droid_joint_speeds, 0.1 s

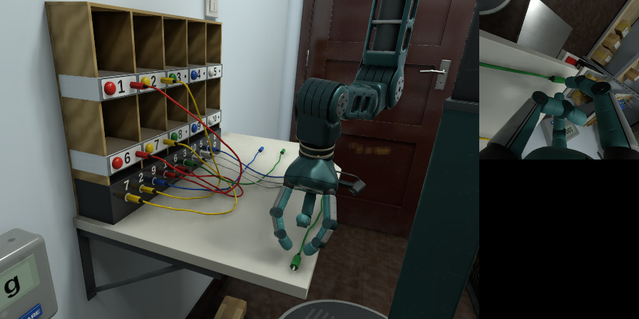R joints -90 -5 102 -3 -105 -20, 61 326 34, -17 49 -85, -28 80 52, 30, tips 0 30 106, 17 10 152, -17 10 152. Torso joints 759. Base. Camera -150 751 353, 60 -72 -35, -76 -65 4

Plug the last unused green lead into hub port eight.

[0.02, 0.01, -0.27, 0.03, 0.21, 0.03, 0.80, 0.000, 0.000, 0.000, 0.000, 0.000, 0.000, 0.000, 0.000, 0.000, 0.000, 0.000, 0.000, 0.00]
